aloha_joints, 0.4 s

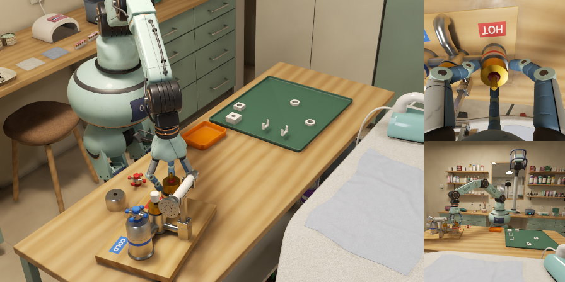R joints 36 55 61 3 61 -106, 530 -381 113, 0 0 -100, 35 94 0, 56, tips 0 -36 147, 31 18 147, -31 18 147. Torso joints 317. Base. Camera 1329 -1264 996, -51 67 -54, 81 59 -2
[0.621, 0.957, 1.057, 0.056, 1.064, -1.857, 0.39, 0.000, -0.036, 0.147, 0.031, 0.018, 0.147, -0.031, 0.018, 0.147, 0.317, 0.000, 0.000, 0.000]

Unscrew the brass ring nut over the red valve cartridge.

[0.621, 0.956, 1.061, 0.054, 1.059, -0.955, 0.39, 0.000, -0.036, 0.147, 0.032, 0.018, 0.147, -0.031, 0.018, 0.147, 0.317, 0.000, 0.000, 0.000]
